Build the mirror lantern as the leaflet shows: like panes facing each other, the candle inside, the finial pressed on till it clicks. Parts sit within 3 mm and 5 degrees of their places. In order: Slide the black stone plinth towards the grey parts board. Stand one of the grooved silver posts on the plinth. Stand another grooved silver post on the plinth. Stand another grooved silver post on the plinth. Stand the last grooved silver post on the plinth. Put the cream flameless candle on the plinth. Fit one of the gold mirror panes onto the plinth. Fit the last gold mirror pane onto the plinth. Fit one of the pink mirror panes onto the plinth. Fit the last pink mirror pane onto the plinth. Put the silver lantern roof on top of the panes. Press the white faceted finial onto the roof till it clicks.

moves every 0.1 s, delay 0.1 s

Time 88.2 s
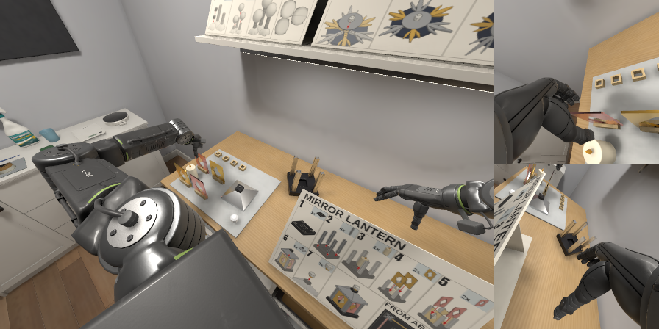C544 R609602312500600500455500589081t513490603i518589604m503590605r489590602l476588586e613548219 L446622402498600503499503400055t513495605i517427606m504427605r489427603l477425592e410562313 E552544

L480520486498492499500e496507490
L490519493
L496512497500498500500
L499506498
hold
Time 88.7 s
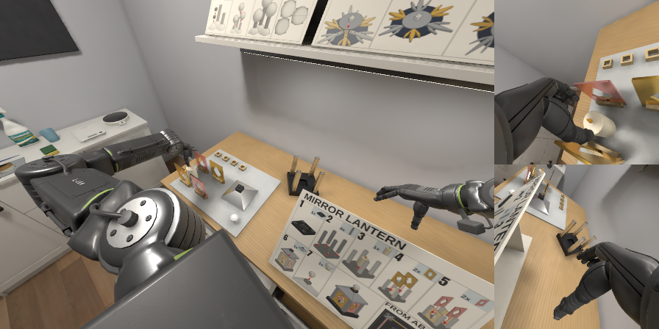C544 R609601312500600499455500589081t513490603i518589604m503590605r489590602l476588586e613548219 L437629397500600500512500401055t513495605i517427606m504427605r489427603l477425592e408564308 E552544

hold
hold
L500505499
L500512499
L499523499
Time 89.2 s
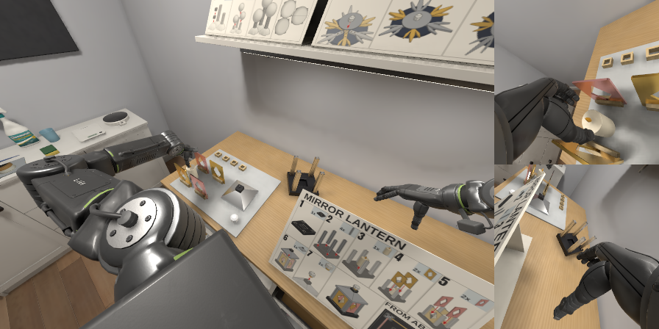C544 R609601312500600500455500589081t513490603i518589604m503590605r489590602l476588586e613548219 L437631397500600500513500401055t513495605i517427606m504427605r489427603l477425592e408564308 E552544

L499531498
L500530498
L500523498
L500512499
hold
